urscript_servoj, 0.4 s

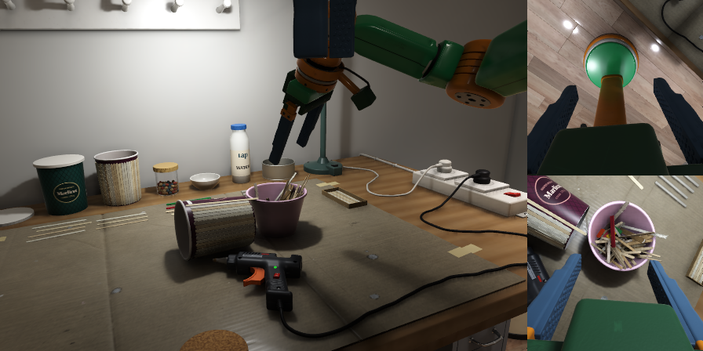R joints 36 68 -16 98 49 -93 26, 421 -432 942, 41 -33 -85, -33 -92 20, 70. L joints 141 -7 -97 68 -39 98 -105, 273 -56 1101, 0 0 -100, 0 -100 0, 80. Torso joints 765. Camera 216 207 1089, 36 -89 -28, -93 -36 -3
servoj([0.6316, 1.1806, -0.2862, 1.7138, 0.8486, -1.6255, 0.4484]) # right
rq_move(31) # right
servoj([2.4539, -0.1180, -1.6891, 1.1915, -0.6731, 1.7019, -1.8243]) # left
rq_move(0) # left
set_torso([0.765])

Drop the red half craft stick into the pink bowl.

servoj([0.5582, 1.2411, -0.2343, 1.8508, 0.9204, -1.6850, 0.5394]) # right
servoj([2.4532, -0.1190, -1.6900, 1.1898, -0.6750, 1.7009, -1.8256]) # left
